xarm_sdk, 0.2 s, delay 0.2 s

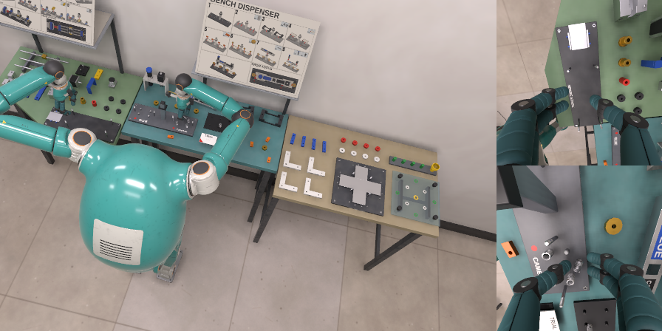R 498 -37 837, -1 0 -100, 100 -5 -1, 23, tips 0 -20 146, 12 19 147, -12 19 147. L 314 406 948, 1 0 -100, 98 -18 1, 30, tips 0 24 146, 12 -23 146, -12 -23 146. Base. Camera -600 -367 2462, 49 -1 -87, 21 -97 13
right.set_servo_cartesian([497.5, -37.4, 836.5, -179.7, 0.0, 87.3])
right.set_gripper_position(152)
right.move_thumb(0.0, -20.3, 145.6)
right.move_index(11.5, 19.4, 146.7)
right.move_middle(-11.5, 19.3, 146.7)
left.set_servo_cartesian([314.2, 406.3, 948.2, 179.7, 0.0, 79.5])
left.set_gripper_position(204)
left.move_thumb(0.0, 24.1, 145.8)
left.move_index(11.5, -23.3, 146.5)
left.move_middle(-11.5, -23.3, 146.5)
base.move(0.0, 0.0, 0.0)

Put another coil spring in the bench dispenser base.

right.set_servo_cartesian([498.1, -37.4, 828.0, -179.7, 0.0, 87.7])
right.set_gripper_position(79)
right.move_thumb(0.0, -15.3, 145.6)
right.move_index(11.5, 14.4, 146.7)
right.move_middle(-11.5, 14.3, 146.7)
left.set_servo_cartesian([314.1, 406.0, 948.3, 179.7, 0.0, 79.5])
left.set_gripper_position(201)
left.move_thumb(0.0, 24.0, 145.8)
left.move_index(11.5, -23.3, 146.0)
left.move_middle(-11.5, -23.3, 146.0)
base.move(-0.2, -0.2, 0.0)
